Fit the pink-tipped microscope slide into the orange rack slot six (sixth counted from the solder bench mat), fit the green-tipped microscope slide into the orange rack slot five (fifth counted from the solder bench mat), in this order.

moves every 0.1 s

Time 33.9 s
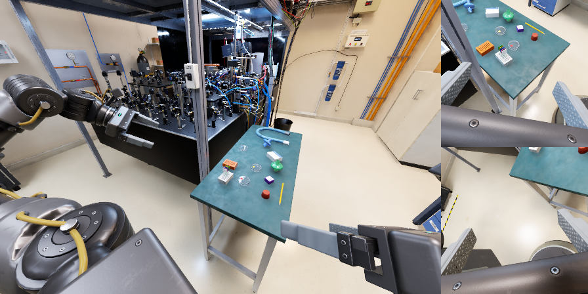C531 R535557282454564562588542522110e620496210 L442559367580555523516518403110e363551299 E542532

hold
B501500503
B502500511
B504500522
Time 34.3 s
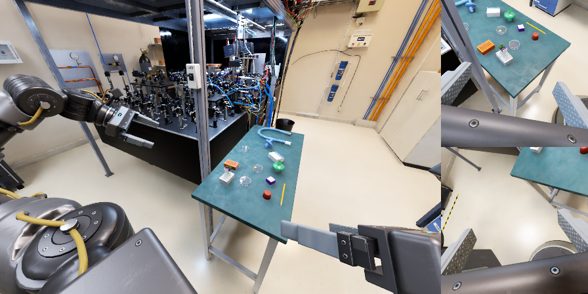C531 R535557282454564562588542522110e620496209 L442559367580555523516518403110e363551300 E542532

L499500500 B505500534
B507500544
B509500554
R499500500 L499500500 B511501562
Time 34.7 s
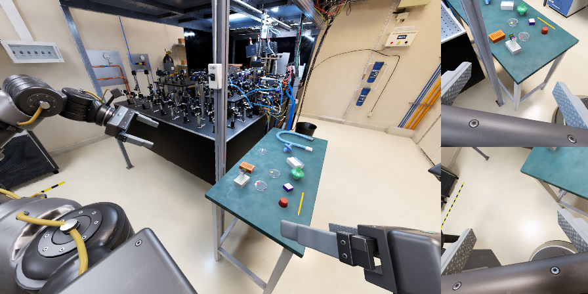C531 R535557282454564562588542522110e620496207 L442559367580555523516518403110e365551301 E542532

B512501569
L499500500 B513501574
B514501579
L499500499 B514501582
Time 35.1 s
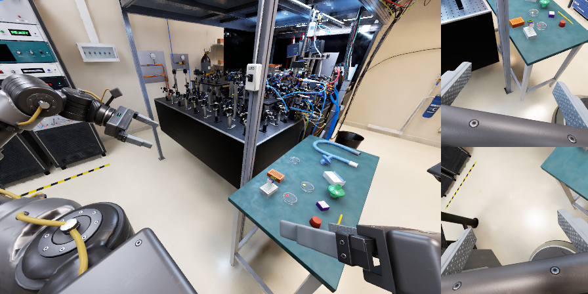C531 R535558282454564562588542522110e619496206 L441559367580555523516518403110e365551301 E542532

B515501584
B515501583
B514501580
B513501578
